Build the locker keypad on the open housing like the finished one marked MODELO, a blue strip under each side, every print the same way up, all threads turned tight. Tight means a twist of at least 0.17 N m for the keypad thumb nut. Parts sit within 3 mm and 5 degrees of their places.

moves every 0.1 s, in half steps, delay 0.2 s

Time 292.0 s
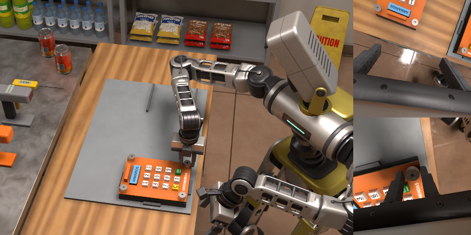C545 R520855546500600500599500485031e514805618 L528814456457590501503500600110e620773435

R502500499500614500500
R500500500500616500500
R500500500500616500500
R500500500500618500493
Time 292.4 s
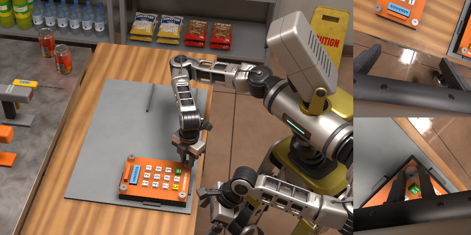C545 R520855546500600500570500428024e514805618 L528814456457590501503500600110e620773435

R500500500500618500504
R500500500500616500500
R500500500500616500500
R500500500500618500500e499498498
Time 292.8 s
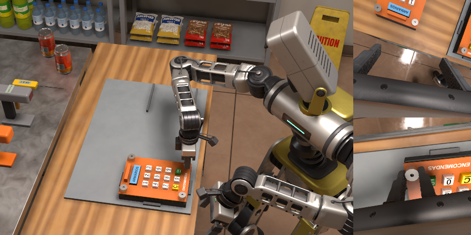C545 R520855546500600500488500401024e514806618 L528814456457590501503500600110e620773435

R499500498500618500500
R499500498500616500500
R499500498500616500500
R499500498500618500500
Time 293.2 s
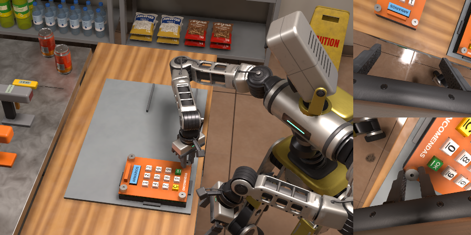C545 R520855546500600500415500447024e514806618 L528814456457590501503500600110e620773435

R499500498500618500500
R499500498498616501500
R499500498498616501500
R499500498500618500500e499498498
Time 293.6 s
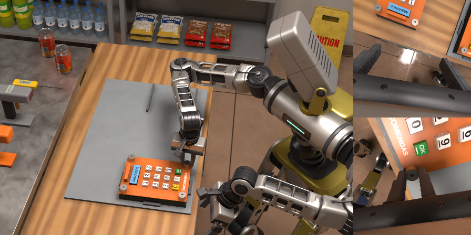C545 R520855546500600501405500533024e514808617 L528814456457590501503500600110e620773435

R498500499500618500500
R498500499500616500500
R498500499500616500500
R498500499500618500500
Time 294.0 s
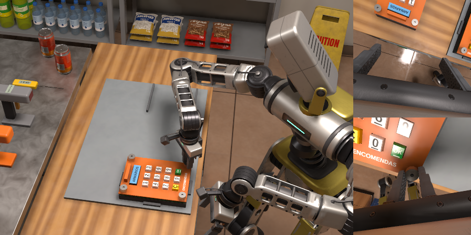C545 R521855546500600500466500594024e515808618 L528814456457590501503500600110e620773435

R498500499501618502500
R498500501501614502500
R498500501500602500500
R498500501500586500500
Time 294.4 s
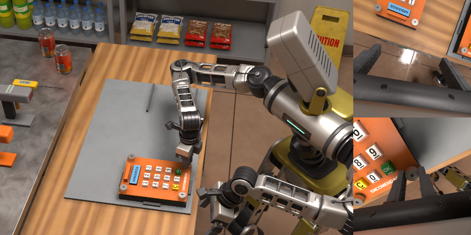C545 R521855546500600500552500586024e515810617 L528814456457590501503500600110e620773435

R498500501500550500500
R498500501500516500500
hold
hold
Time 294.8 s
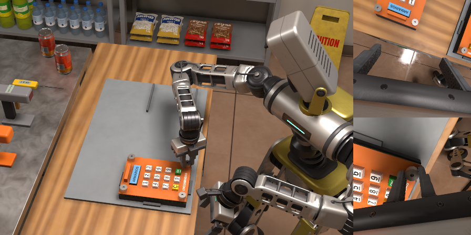C545 R520855546500600500591500541024e515811617 L528814456457590501503500600110e620773435

R498500501500490500510
R498500501500474500507e498492501
R500500500500436500500
R502500499500402500500
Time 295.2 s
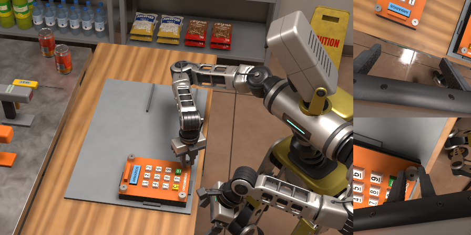C545 R520855546500600500591500542027e515811617 L528814456457590501503500600110e620773435

R500500500500386500500
R500500500500384500500
R500500500500384500500
R500500500500382500500
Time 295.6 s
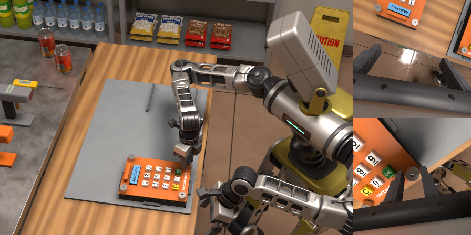C545 R520855546500600500547500588031e515809617 L528814456457590501503500600110e620773435

R500500500498382501500e499488504
R500500500498384501500
R500500500500384500500
R500500500500384500500
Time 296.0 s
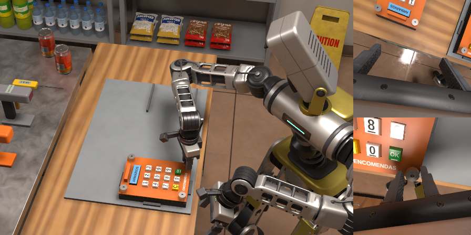C545 R520855546500600500460500592031e515808618 L528814456457590501503500600110e620773435

R500500500500384500500
R500500500500382500500
R500500500500382500500
R500500500500384500500
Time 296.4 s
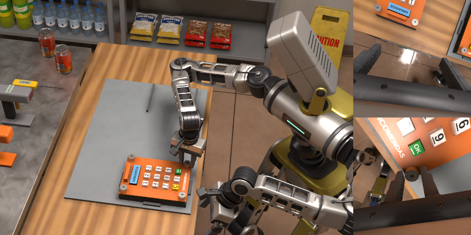C545 R520855546500600500401500516031e514807618 L528814456457590501503500600110e620773435

R500500500500384500500
R500500500500384500500e499490502
R500500500500384500500
R500500500500384500500
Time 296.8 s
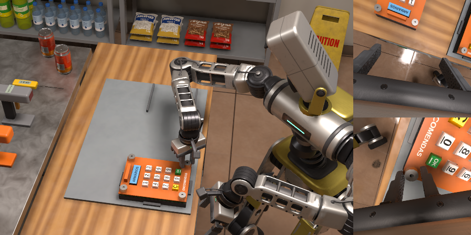C545 R520855546500600500418500442031e514807618 L528814456457590501503500600110e620773435

R501500502500384500500
R500500500500382500500
R500500500500382500500
R500500500500384500500
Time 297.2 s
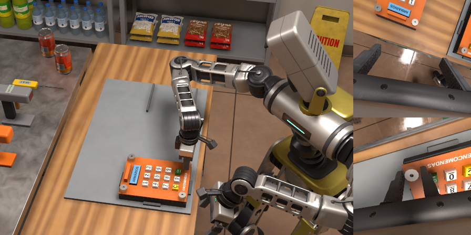C545 R520855546500600500493500400031e514806618 L528814456457590501503500600110e620773435

R500500500500384500500
R500500500500386500500
R500500500500398500500
R500500500500416500487e498490501
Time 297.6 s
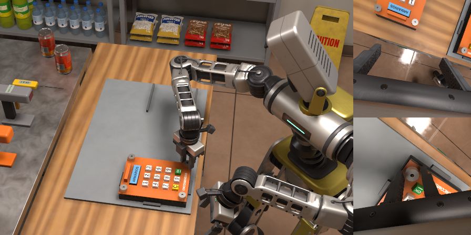C545 R520856546500600500574500432031e514805618 L528814456457590501503500600110e620773435

R500500500500460500500
R500500500500510500500
R500500500500560500500
R500500500500598500494
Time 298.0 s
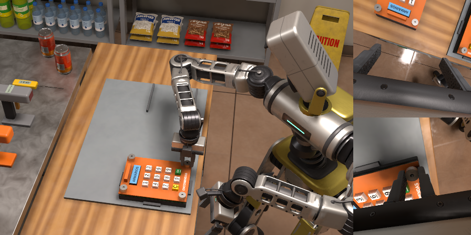C545 R520856546500600500599500484023e514804618 L528814456457590501502500600110e620773435

R500500500500614500500
R500500500500616500500
R500500500500616500500
R500500500500618500500
